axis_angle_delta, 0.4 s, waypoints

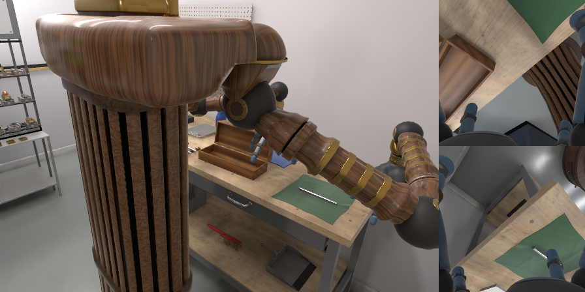R 602 -475 126, 0 0 -100, -7 100 0, 195, tips 0 -110 179, 146 0 157, 0 109 179, -146 0 157. L 568 6 175, 1 -1 -100, 7 -100 1, 195, tips 0 110 179, 146 0 157, 0 -110 179, -146 0 157. Base. Camera -436 -684 724, 64 66 -40, 73 -69 3

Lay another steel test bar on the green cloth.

right position: 0.0 0.0 0.0; rotation: -0.99 0.10 -0.04 0.1; thumb: 0.0 0.0 0.0; index: 0.0 0.0 0.1; middle: 0.0 0.0 0.0; ring: 0.0 0.0 0.1
left position: -5.4 15.0 5.2; rotation: 0.79 0.43 -0.44 1.2; thumb: 0.0 0.1 0.0; index: 0.0 0.0 0.0; middle: 0.0 0.0 0.0; ring: 0.0 0.0 0.0
base: 0.0 0.0 0.0
